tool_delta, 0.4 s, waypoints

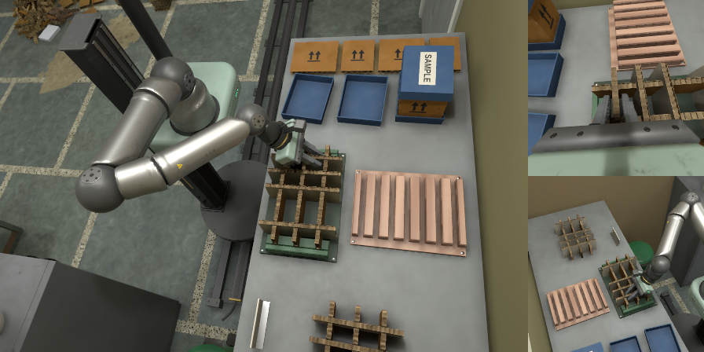R -41 865 476, 61 78 -11, -17 -1 -99, 21. Camera 1797, -19 88 44, 98 21 0

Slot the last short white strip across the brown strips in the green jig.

R532496456500500500539
